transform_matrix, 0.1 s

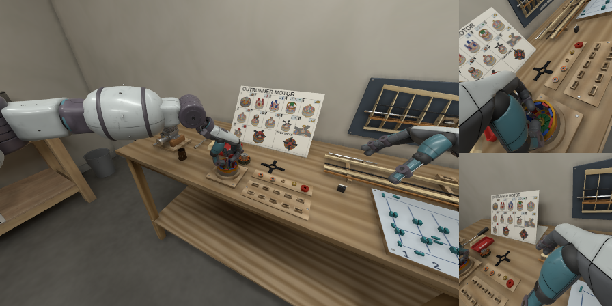R 773 -146 177, -18 65 -74, 97 26 -1, 119, tips 21 -14 152, 30 130 154, 6 130 155. L 717 304 50, -2 -1 -100, -87 50 1, 9, tips 24 -37 134, 26 -79 135, 9 -54 92. Base. Head 29 32. Camera 253 43 436, 74 40 -54, 48 -88 0
right matrix: -0.181 0.967 -0.181 0.773 0.715 0.255 0.651 -0.146 0.676 -0.011 -0.737 0.177; gripper: 0.119; thumb: 0.021 -0.014 0.152; index: 0.030 0.130 0.154; middle: 0.006 0.130 0.155
left matrix: -0.496 -0.868 -0.020 0.717 -0.868 0.496 -0.008 0.304 0.017 0.013 -1.000 0.050; gripper: 0.009; thumb: 0.024 -0.037 0.134; index: 0.026 -0.079 0.135; middle: 0.009 -0.054 0.092
base: 0.000 0.000 0.000
head: 0.498 0.567

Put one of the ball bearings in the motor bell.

left matrix: -0.496 -0.868 -0.020 0.717 -0.868 0.496 -0.008 0.304 0.017 0.013 -1.000 0.056; gripper: 0.010; index: 0.026 -0.080 0.135
head: 0.496 0.567
